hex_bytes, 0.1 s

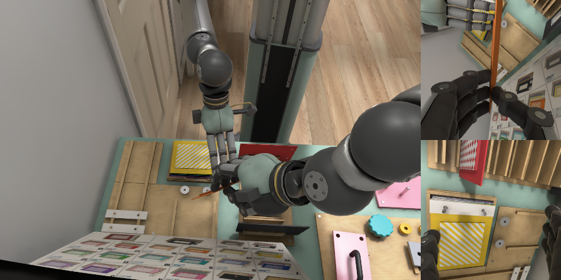R 9 674 440, 3 96 -28, 19 -28 -94, 126, tips 0 -75 145, 23 74 147, 0 74 147, -23 74 146. L 24 496 248, -49 79 37, 29 54 -79, 0, tips 0 8 144, 23 -7 147, 0 -6 146, -23 -6 146. Base. Camera 783, -1 82 58, 100 2 0

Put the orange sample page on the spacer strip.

7AA89879F6B07F36CE0008008008008008008008008008008008008007F47F384C82F7D880CFFF800800800800800800800800800800800800800800800
